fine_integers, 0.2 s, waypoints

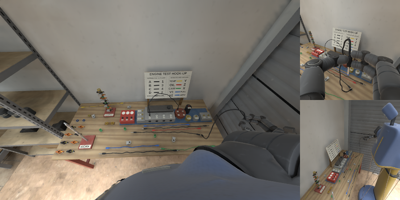R 223 -612 498, 96 12 -24, 12 -99 1, 4, tips 0 -15 157, 15 11 160, -15 13 160. Base. Camera 120 -32 988, 63 -21 -75, -33 -94 0
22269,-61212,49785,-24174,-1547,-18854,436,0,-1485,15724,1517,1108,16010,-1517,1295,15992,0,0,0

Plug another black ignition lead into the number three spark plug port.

26693,-57758,45922,-23685,-1610,-19397,0,0,-142,14877,1517,-42,15289,-1517,33,15285,-3,-1,4
